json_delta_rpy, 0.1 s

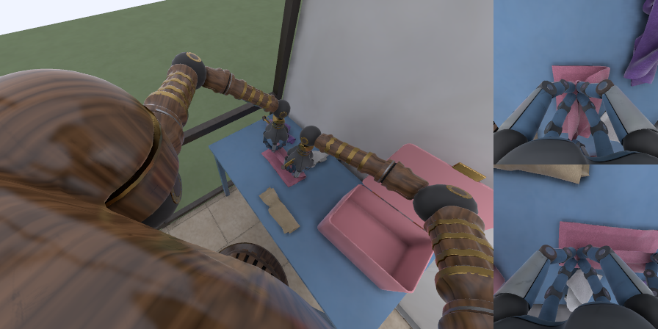R 622 105 863, 0 0 -100, 90 44 0, 11, tips 0 -13 178, 14 3 178, 1 18 175, -12 3 177. L 702 278 854, 0 0 -100, 91 42 0, 10, tips 0 15 179, 14 -1 179, -2 -14 179, -16 1 180. Base. Head 35 58. Camera 95 42 1684, 43 30 -85, 57 -82 0

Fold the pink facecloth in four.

{"right": {"position": {"x": -4.4, "y": 0.3, "z": -5.5}, "rotation": {"roll": -0.1, "pitch": 0.0, "yaw": -0.3}, "grip": 0.00}, "left": {"position": {"x": -1.8, "y": 0.6, "z": -4.8}, "grip": 0.00}}
